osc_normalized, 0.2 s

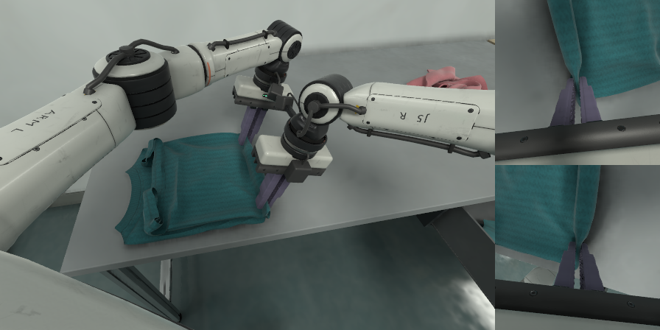R 423 90 177, -14 26 -96, 49 -82 -29, 8. L 592 197 176, -15 25 -96, -49 82 29, 9. Base. Head 20 49. Camera 142 27 621, 62 23 -75, 34 -94 0

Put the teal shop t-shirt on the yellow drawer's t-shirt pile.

[-0.002, 0.000, 0.001, -0.003, 0.007, 0.001, 0.94, 0.000, 0.000, 0.000, 0.000, 0.000, 0.000, 0.91, 0.000, 0.000, 0.000, 0.000, 0.000]
